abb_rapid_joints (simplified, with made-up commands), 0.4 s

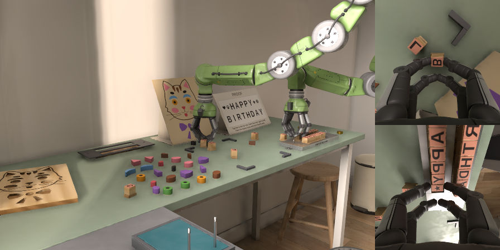R joints -38 -3 11 97 136 134 -2, 344 44 800, -7 8 -99, -99 13 8, 24, tips 19 -20 145, 18 20 146, -18 8 142, -18 -9 142. L joints 12 30 15 42 146 106 -21, 605 308 791, 0 0 -100, 91 41 0, 18, tips 19 16 146, 18 -18 146, -18 -5 141, -18 5 141. Torso joints 745. Base. Camera -296 1433 1170, 65 -73 -22, -75 -66 0
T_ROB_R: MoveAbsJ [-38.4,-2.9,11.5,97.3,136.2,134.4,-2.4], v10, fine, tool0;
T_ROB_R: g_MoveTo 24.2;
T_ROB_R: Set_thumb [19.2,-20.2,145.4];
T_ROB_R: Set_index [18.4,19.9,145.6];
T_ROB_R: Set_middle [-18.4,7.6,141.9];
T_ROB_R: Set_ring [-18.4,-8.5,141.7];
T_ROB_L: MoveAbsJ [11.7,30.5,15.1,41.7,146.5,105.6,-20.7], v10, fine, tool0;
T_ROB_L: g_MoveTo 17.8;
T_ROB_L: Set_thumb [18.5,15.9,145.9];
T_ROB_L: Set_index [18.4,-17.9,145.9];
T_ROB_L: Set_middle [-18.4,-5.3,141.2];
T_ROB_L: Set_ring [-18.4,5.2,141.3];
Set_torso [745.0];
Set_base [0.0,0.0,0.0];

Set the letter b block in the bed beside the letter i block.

T_ROB_R: MoveAbsJ [-36.0,-5.1,16.0,99.8,130.0,143.2,-7.5], v80, fine, tool0;
T_ROB_R: g_MoveTo 25.8;
T_ROB_R: Set_thumb [18.9,-20.9,146.6];
T_ROB_R: Set_index [18.4,21.0,145.7];
T_ROB_R: Set_middle [-18.4,19.1,145.6];
T_ROB_R: Set_ring [-18.4,-18.8,145.7];
T_ROB_L: MoveAbsJ [9.0,18.0,29.2,52.1,137.3,123.0,-30.2], v150, fine, tool0;
T_ROB_L: g_MoveTo 2.8;
T_ROB_L: Set_thumb [18.5,-9.2,133.8];
T_ROB_L: Set_index [18.4,17.7,126.8];
T_ROB_L: Set_middle [-18.4,16.8,129.1];
T_ROB_L: Set_ring [-18.4,-16.9,129.2];
Set_base [0.0,0.1,0.0];
